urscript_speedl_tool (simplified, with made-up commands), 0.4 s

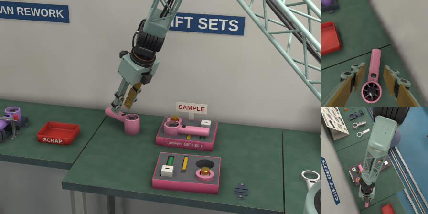R -137 795 1667, -33 90 30, 67 0 74, 55. Base. Camera 890, 0 43 90, 100 -1 0

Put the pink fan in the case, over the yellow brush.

speedl(in_tool([-0.032, 0.001, 0.063, 0.00, 0.00, 0.00]), a=5)
rq_move(190)
set_base([0.000, 0.000, 0.000])
